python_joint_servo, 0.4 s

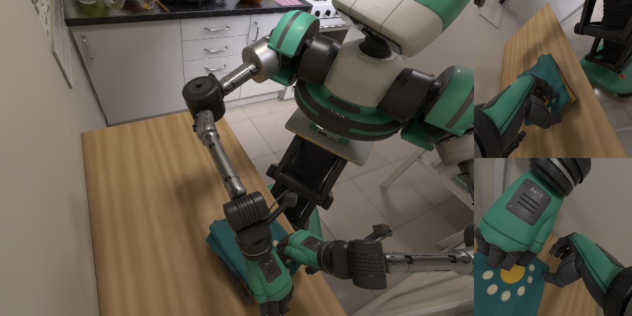R joints 80 21 -77 80 83 -59 -15, 543 58 914, -2 0 -100, 36 93 -1, 41, tips 15 19 124, 21 75 126, 4 75 126, -13 75 121, -28 77 109. L joints 69 43 -66 100 95 -82 -59, 443 99 895, 6 14 -99, 34 93 16, 36, tips 15 -21 124, 21 -72 125, 4 -72 126, -12 -73 121, -27 -75 110. Torso joints 251. Base. Camera 721 20 1485, -58 -29 -76, -55 83 11
right.servo_j([1.398, 0.371, -1.338, 1.389, 1.454, -1.027, -0.259])
right.gripper.move(0.041)
right.move_thumb(0.015, 0.019, 0.124)
right.move_index(0.021, 0.075, 0.126)
right.move_middle(0.004, 0.075, 0.126)
right.move_ring(-0.013, 0.075, 0.121)
right.move_little(-0.028, 0.077, 0.109)
left.servo_j([1.210, 0.752, -1.159, 1.742, 1.655, -1.431, -1.032])
left.gripper.move(0.036)
left.move_thumb(0.015, -0.021, 0.124)
left.move_index(0.021, -0.072, 0.125)
left.move_middle(0.004, -0.072, 0.126)
left.move_ring(-0.012, -0.073, 0.121)
left.move_little(-0.027, -0.075, 0.110)
torso.move(0.251)
base.move(0.000, 0.000, 0.000)

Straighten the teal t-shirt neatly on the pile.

right.servo_j([1.437, 0.402, -1.328, 1.417, 1.504, -1.034, -0.262])
right.gripper.move(0.050)
right.move_thumb(0.015, 0.014, 0.124)
right.move_index(0.021, 0.080, 0.126)
right.move_middle(0.004, 0.080, 0.126)
right.move_ring(-0.013, 0.080, 0.121)
right.move_little(-0.028, 0.082, 0.109)
left.move_thumb(0.015, -0.022, 0.124)
left.move_middle(0.004, -0.072, 0.125)
left.move_little(-0.027, -0.074, 0.110)
